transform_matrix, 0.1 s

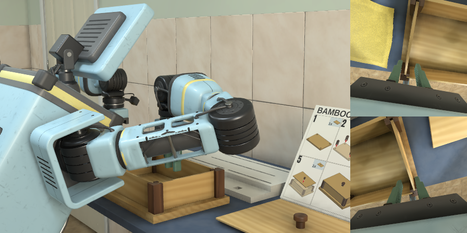R 365 -174 140, 0 0 -100, -6 -100 0, 33. L 364 148 139, 0 0 -100, -6 -100 0, 33. Base. Camera -382 -1287 503, 55 81 -17, 82 -57 -2
right matrix: 0.998 -0.058 -0.001 0.365 -0.058 -0.998 -0.003 -0.174 0.000 0.003 -1.000 0.140; gripper: 0.033
left matrix: 0.998 -0.057 0.003 0.364 -0.057 -0.998 -0.002 0.148 0.003 0.001 -1.000 0.139; gripper: 0.033
base: 0.000 0.000 0.000

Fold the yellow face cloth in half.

right matrix: 0.977 -0.213 -0.001 0.365 -0.213 -0.977 -0.002 -0.169 0.000 0.003 -1.000 0.144
left matrix: 0.979 -0.204 0.003 0.364 -0.204 -0.979 -0.002 0.145 0.003 0.001 -1.000 0.142; gripper: 0.034
